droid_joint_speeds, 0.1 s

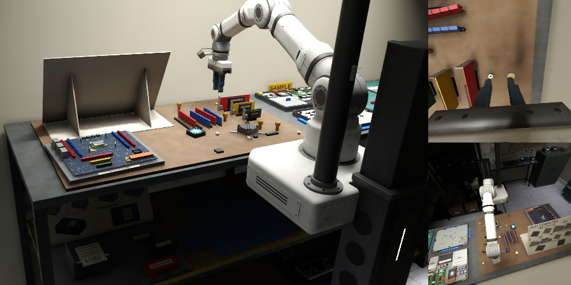R joints 6 61 54 0 65 -97, 776 -72 940, 0 0 -100, 100 3 0, 29. Torso joints 554. Base. Camera -696 832 1430, 78 -48 -39, -50 -86 6

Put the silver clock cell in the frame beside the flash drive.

[0.05, 0.45, -0.68, 0.00, 0.23, -0.05, 0.74, 0.000, 0.000, 0.000, 0.00]
